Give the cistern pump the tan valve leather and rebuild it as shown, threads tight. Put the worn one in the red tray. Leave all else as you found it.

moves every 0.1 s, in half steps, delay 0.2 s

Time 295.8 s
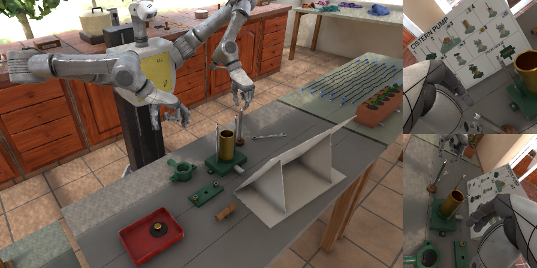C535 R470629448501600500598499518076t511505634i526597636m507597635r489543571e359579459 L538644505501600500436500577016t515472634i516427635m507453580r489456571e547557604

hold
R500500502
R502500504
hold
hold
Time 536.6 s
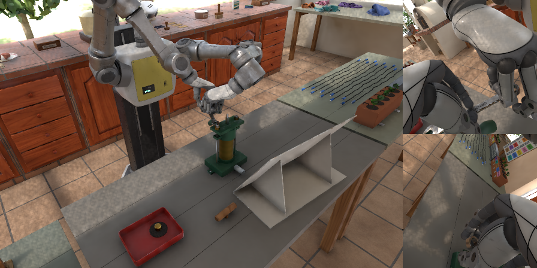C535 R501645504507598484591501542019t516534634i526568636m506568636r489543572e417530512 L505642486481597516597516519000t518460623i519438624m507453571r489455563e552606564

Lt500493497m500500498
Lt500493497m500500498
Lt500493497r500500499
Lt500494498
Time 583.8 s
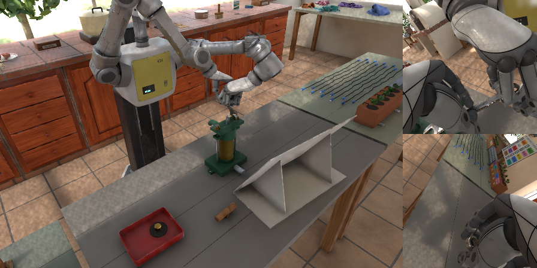C535 R521645521508598484591499541018t516533634i526568635m507568635r489543571e433534525 L525641502482597516597516516000t518460623i519437624m507453572r489455564e561604580

L498498500t500494498i501506497m500499498r500499498
Lt500493497i501507496m500499497
R496498506 L494498506t500493497r500499498
R497498514 L493498513t500493497m500500498r500499498
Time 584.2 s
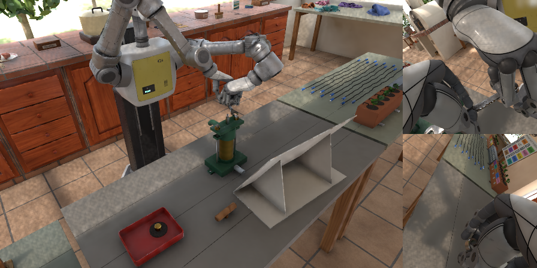C535 R522645521507598484592500540018t516533634i526568635m507568635r489543571e433534525 L525641502481597516597516516000t518459623i519437624m507452571r489454563e561604580

R498498520 L491498517500502498500t500493497
R493498519 L491496515t500493497m500500499
R487498509500498500500 L489496509500496500500t500493497
R480498500500496500500 L486496501500490502500t500493498
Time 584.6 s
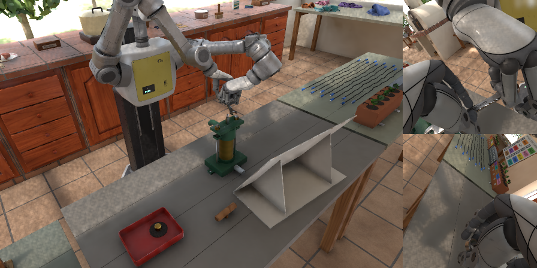C535 R522645524507598484592500540019t516533634i526568635m507568635r489543571e434533528 L524641505482597516598515515000t518459623i519437624m507452569r489453561e562604582

R473498494500494500500 L484498497500484500500t500493498e503490512
R469498492500492500500 L480498496500482500500t500493498
R465498491500492498500 L477496494500478500500t500493497
R461498487500492500500 L477498494500476500500t500493497
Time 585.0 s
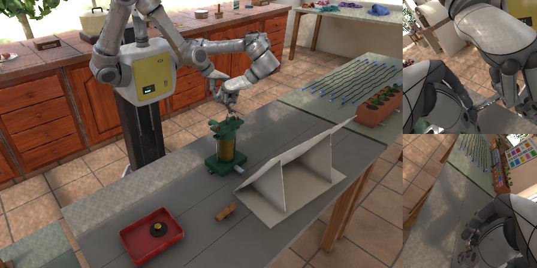C535 R518645524507598484590500543019t516533634i526568635m507568635r489543571e431532528 L522641505481597515596515523000t518459623i519437624m507451568r489453561e562602585

R461500485500490500500 L477498492500476500500t500493497
R460500481500490500500 L477498490500474500500t500493497
R458500477500488500500 L477498488500472500500t500493497
R458498475500488500500 L475498486498470500500t500493497
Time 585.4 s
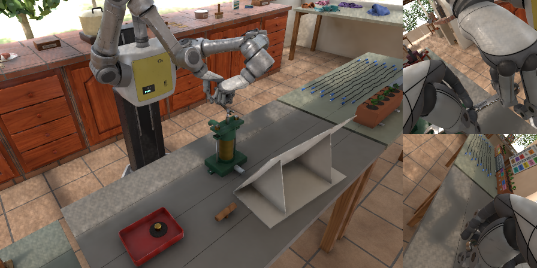C535 R511645521509598485587500549019t516533634i526568635m507568635r489543571e426531522 L518641503479597512591515539000t518460623i519437624m507451568r489453561e563601589

R458498473500488500500 L475498486498470500500t500493497i502508496
R460498471500488502500 L477496484498470500500t500493498e499478514
R460500471502484502500 L477496482498470500500t500493498
R461502469502478502500e424588325 L478498480500468500500t500493497
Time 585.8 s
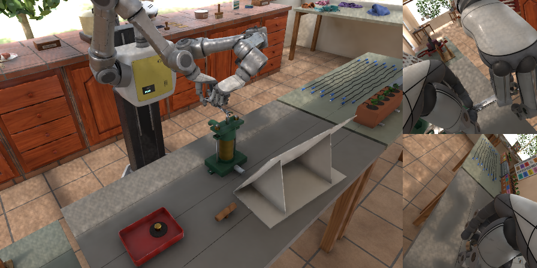C535 R503644516511598485583500556019t516533634i526568635m507568635r489543571e417531510 L513641500477597508581515557000t518460623i519437624m507451568r489453561e564598593

R465502463500474500500e422620319 L480500479500468500500t500493497
R469498460500472500500e430630343 L482498479498470500500t500493497
R471498460500472500500e443616384 L485496481498472500500t500493497
R473498464502470500500e460596419 L487496481498472500500t500493497
